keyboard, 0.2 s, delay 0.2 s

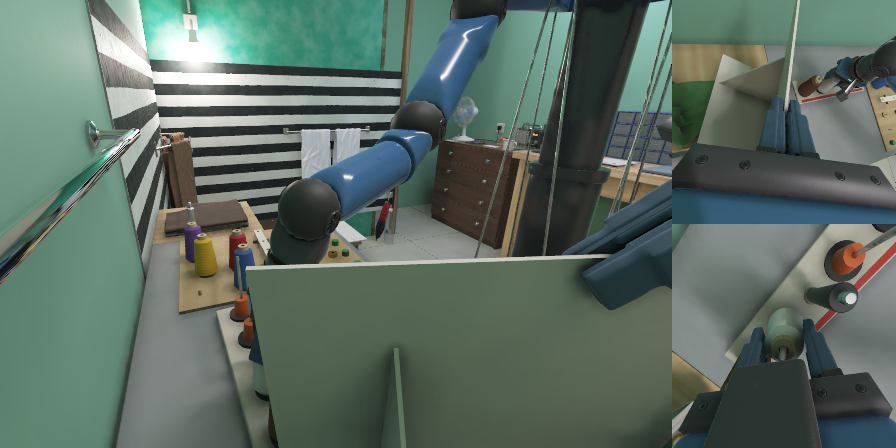R -96 343 405, -29 95 6, 21 0 98, 44. L 152 90 168, -72 69 10, -4 -18 98, 7. Base. Camera 443, 1 36 93, 100 -2 0

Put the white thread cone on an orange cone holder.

R> z14 L> x7
